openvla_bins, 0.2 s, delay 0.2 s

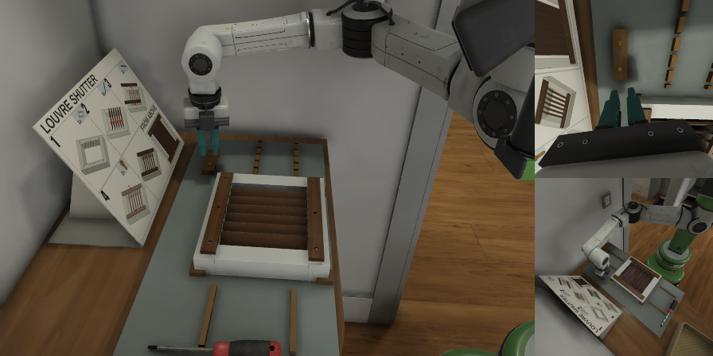R -135 -69 1031, -2 77 64, 99 -7 13, 16. Base. Camera 617, 2 -83 -56

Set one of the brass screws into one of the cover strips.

126 136 140 124 127 128 44 128 128 128
